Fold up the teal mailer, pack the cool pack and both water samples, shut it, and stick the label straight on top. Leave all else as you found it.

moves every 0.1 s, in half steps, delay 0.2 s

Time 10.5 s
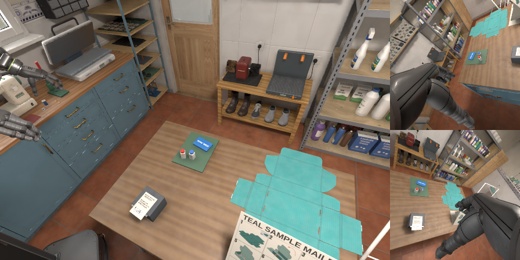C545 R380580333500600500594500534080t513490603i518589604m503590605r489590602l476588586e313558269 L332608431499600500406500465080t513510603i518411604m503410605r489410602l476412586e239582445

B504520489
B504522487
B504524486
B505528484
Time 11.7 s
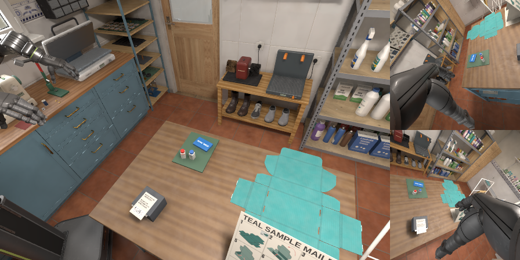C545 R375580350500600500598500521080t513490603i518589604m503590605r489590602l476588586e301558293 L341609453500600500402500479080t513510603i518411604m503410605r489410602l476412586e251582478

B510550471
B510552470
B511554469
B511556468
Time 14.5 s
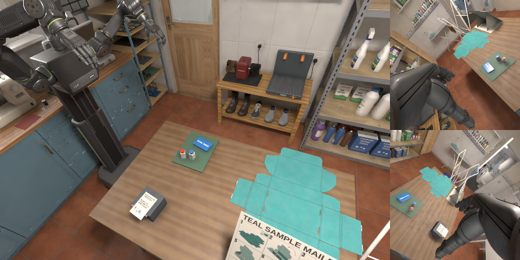C545 R390579432500600500586500449080t513490603i518589604m503590605r489590602l476588586e297558439 L435609531500600500414500550080t513510603i518411604m503410605r489410602l476412586e384582610

B513563463
B513562464
B512561466
B512559467
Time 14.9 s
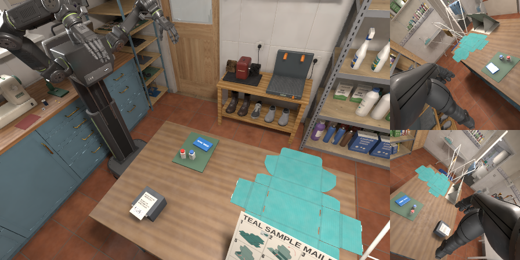C545 R397580442500600500580500440080t513490603i518589604m503590605r489590602l476588586e305558459 L453609536500600500420500560080t513510603i518411604m503410605r489410602l476412586e410582619

B511557467
B511555468
B510553469
B510551471
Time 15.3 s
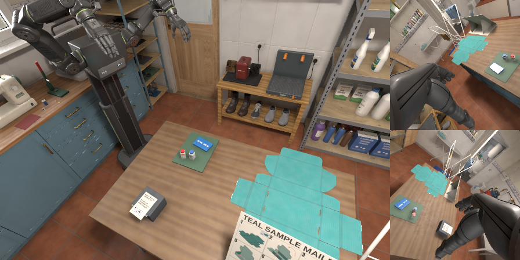C545 R405580451500600500574500433080t513490603i518589604m503590605r489590602l476588586e315558477 L469609538500600500426500567080t513510603i518411604m503410605r489410602l476412586e435582626

B510550472
B510548473
B509545474
B508542475
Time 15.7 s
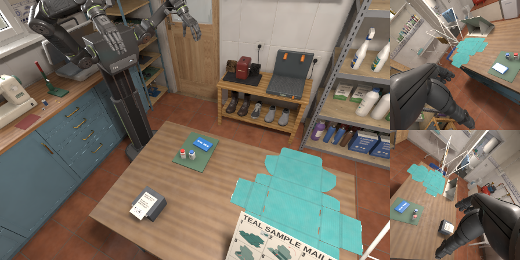C545 R412579457500600500568500427080t513490603i518589604m503590605r489590602l476588586e325558492 L483609539500600500432500573080t513510603i518411604m503410605r489410602l476412586e458582630

B507540476
B507538478
B507536480
B506533482
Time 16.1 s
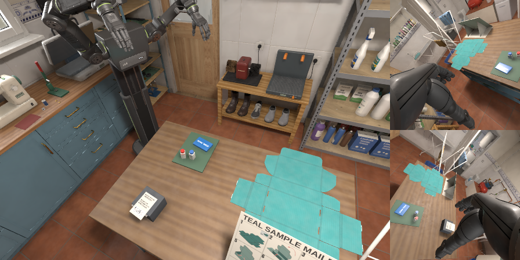C545 R418580462500600500563500422080t513490603i518589604m503590605r489590602l476588586e333558503 L495609539500600500437500578080t513510603i518411604m503410605r489410602l476412586e476582631

B505530483
B505527484
B505525486
B504522487
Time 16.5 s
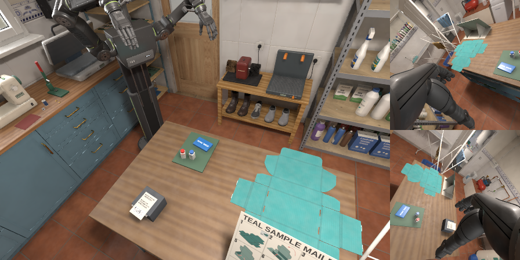C545 R424580466500600500558500419080t513490603i518589604m503590605r489590602l476588586e341558512 L505609539500600500441500581080t513510603i518411604m503410605r489410602l476412586e491582632

B503519489
B503516491
B503513493
B502510494
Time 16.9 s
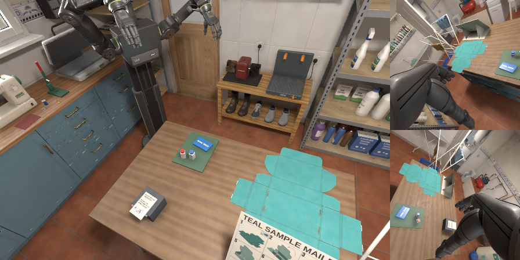C545 R427580468500600500555500417080t513490603i518589604m503590605r489590602l476588586e347558517 L510609538500600500444500583080t513510603i518411604m503410605r489410602l476412586e501582631

B501507496
hold
hold
hold
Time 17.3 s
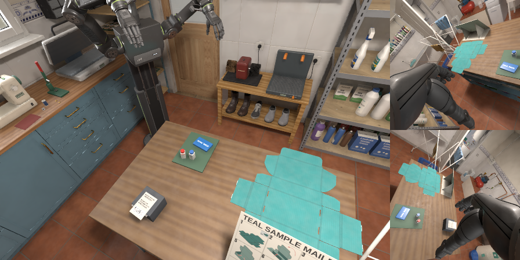C545 R428580469500600500554500416080t513490603i518589604m503590605r489590602l476588586e349558520 L513609537500600500446500584080t513510603i518411604m503410605r489410602l476412586e506582631

hold
hold
hold
hold
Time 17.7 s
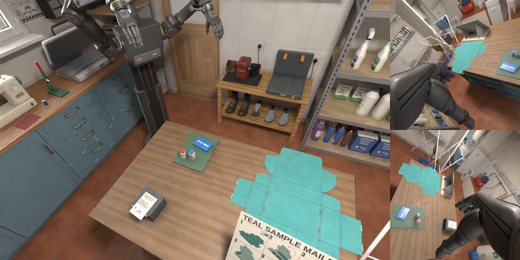C545 R428580469500600500554500416080t513490603i518589604m503590605r489590602l476588586e349558520 L512609537500600500446500584080t513510603i518411604m503410605r489410602l476412586e506582631

B502504498
B506513494
B510523490
B515533485
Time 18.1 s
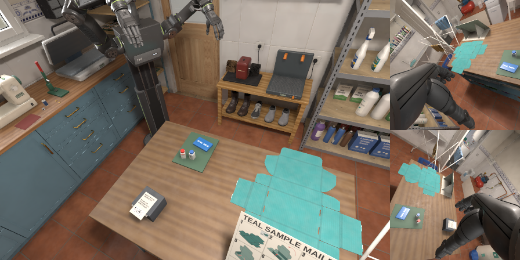C545 R428579469500600500554500416080t513490603i518589604m503590605r489590602l476588586e350558520 L513608537500600500446500584080t513510603i518411604m503410605r489410602l476412586e506582631

B519542481
B523550478
B526555476
B528558474
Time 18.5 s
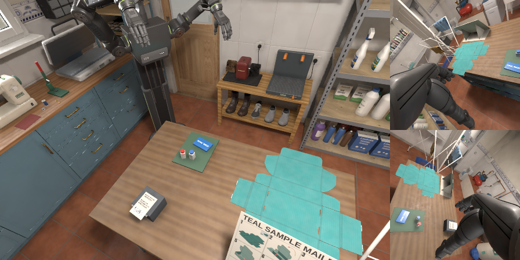C545 R438580469500600500550500413080t513490603i518589604m503590605r489590602l476588586e361558523 L526609533500600501450500587080t513510603i518411604m503410605r489410602l476412586e521582628

B528559473
B527558473
B526556474
B524551477
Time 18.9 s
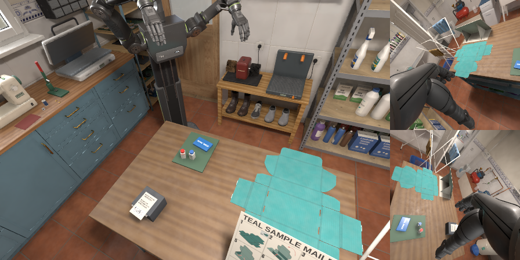C545 R455580469500600500543500410080t513490603i518589604m503590605r489590602l476588586e381558529 L548609526500600500457500590080t513510603i518411604m503410605r489410602l476412586e549582621

B521544480
B516536484
B512527488
B507516492
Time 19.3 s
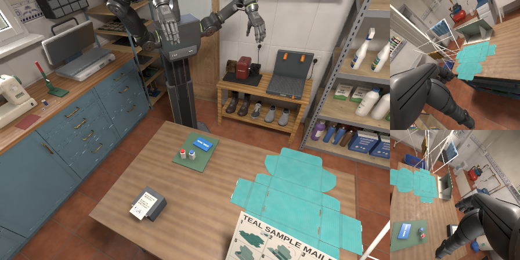C545 R469580468499600500537500407080t513490603i518589604m503590605r489590602l476588586e399558532 L565609519500600500463499593080t513510603i518411604m503410605r489410602l476412586e573582613

B503507496
B502504498
B505506496
B509511493
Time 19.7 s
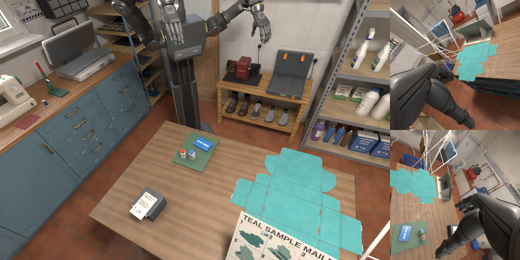C545 R472580468500600500535500406080t513490603i518589604m503590605r489590602l476588586e405558534 L569609516500600500465500594080t513510603i518411604m503410605r489410602l476412586e581581609

B512517490
B515522488
B519527485
B522531482
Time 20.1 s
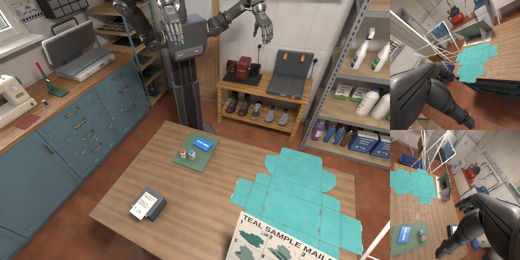C545 R474580465500600500533500406080t513490603i518589604m503590605r489590602l476588586e410558533 L572608512500600501467500594080t513510603i518411604m503410605r489410602l476412586e587582605

B524535479
B527538477
B530542475
B533545474
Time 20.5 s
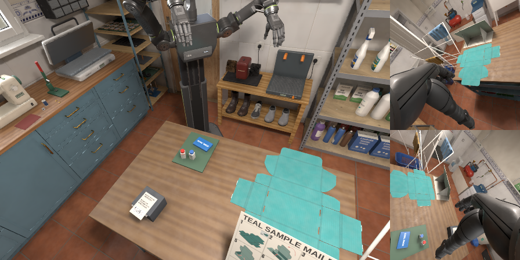C545 R483580461500600500528500404080t513490603i518589604m503590605r489590602l476588586e421558532 L583609502500600500472500596080t513510603i518411604m503410605r489410602l476412586e601582595

B535549472
B538551470
B540554468
B541556466
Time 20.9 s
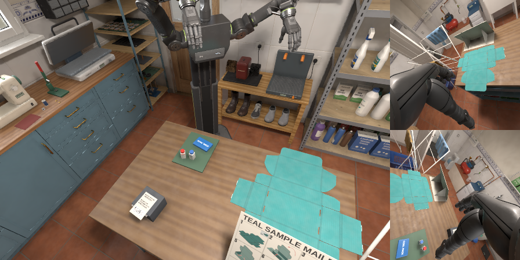C545 R494580453500600500520500402080t513490603i518589604m503590605r489590602l476588586e437558529 L598609486500600500479500598080t513510603i518411604m503410605r489410602l476412586e622582578

B542558465
B543559465
B545561464
B545562463
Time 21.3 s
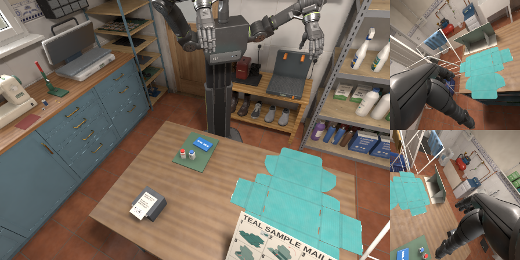C545 R507580442500600500510500401080t513490603i518589604m503590605r489590602l476588586e457558523 L613609465500600500489500599080t513510603i518411604m503410605r489410602l476412586e646582554

B546562463
B546561464
B545561464
B544561464
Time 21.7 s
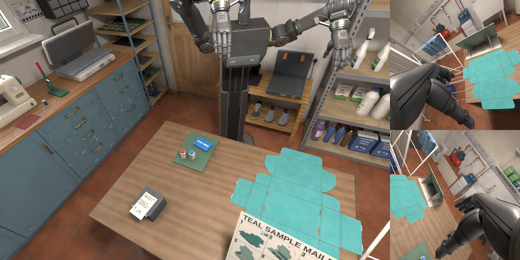C545 R520580429500600500500500400080t513490603i518589604m503590605r489590602l476588586e478558515 L628609440500600500500500600080t513510603i518411604m503410605r489410602l476412586e670582526

B544560464
B543559465
B542557466
B540555467
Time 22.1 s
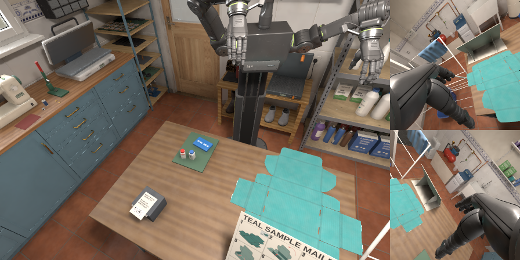C545 R530579414500600500489500401080t513490603i518589604m503590605r489590602l476588586e499558504 L639609414500600500511500599080t513510603i518411604m503410605r489410602l476412586e690582495

B539553469
B536550470
B534547472
B531544474
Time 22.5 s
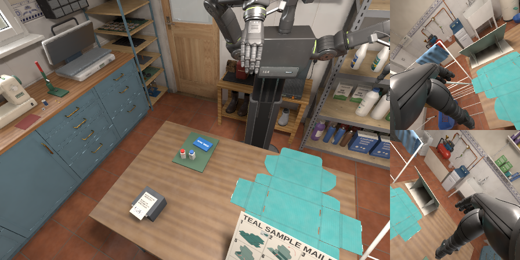C545 R539580400500600500480500402080t513490603i518589604m503590605r489590602l476588586e516558493 L647609390500600500520499598080t513510603i518411604m503410605r489410602l476412586e706582465

B529540477
B526536479
B524532481
B520529483
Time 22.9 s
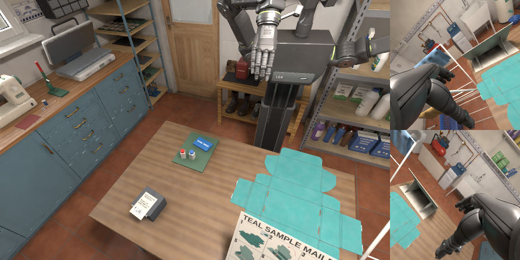C545 R545579389500600500473500404080t513490603i518589604m503590605r489590602l476588586e529558483 L652609371500600500527500596080t513510603i518411604m503410605r489410602l476412586e716582441

B517524486
B513519488
B510515491
B507510494
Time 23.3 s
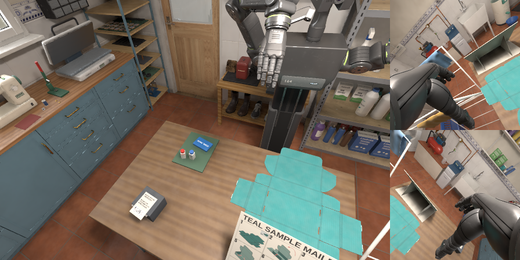C545 R548580381500600500468500405080t513490603i518589604m503590605r489590602l476588586e537558476 L654609358500600501532499595080t513510603i518411604m503410605r489410602l476412586e722582424

B504505497
hold
hold
hold
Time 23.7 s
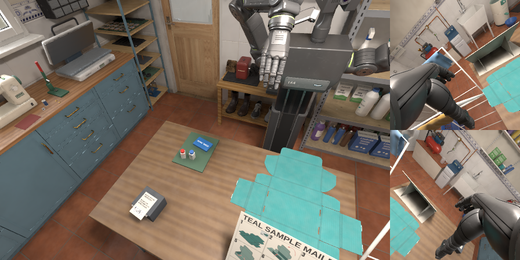C545 R548580380500600500467500406080t513490603i518589604m503590605r489590602l476588586e540558473 L654609354500600500533500594080t513510603i518411604m503410605r489410602l476412586e724582418

hold
hold
hold
hold
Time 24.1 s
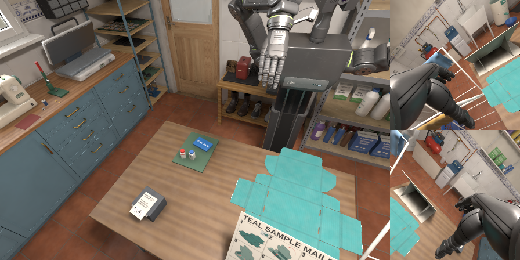C545 R548579380500600500467500406080t513490603i518589604m503590605r489590602l476588586e540558473 L654609355500600500533500594080t513510603i518411604m503410605r489410602l476412586e724582417

hold
hold
hold
L499500502
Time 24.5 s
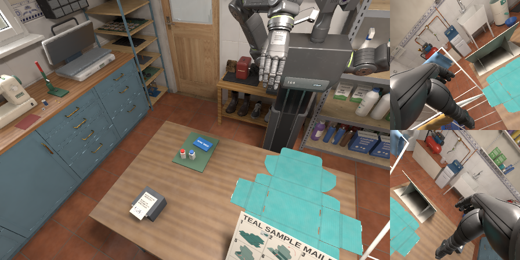C545 R548580380500600500467500406080t513490603i518589604m503590605r489590602l476588586e540558473 L654609355500600500533500594080t513510603i518411604m503410605r489410602l476412586e724582417

L495506496498500499500
L488516489497500498500e490508483
L480526483495500496500e488514473
L474536475492502497500e484522465
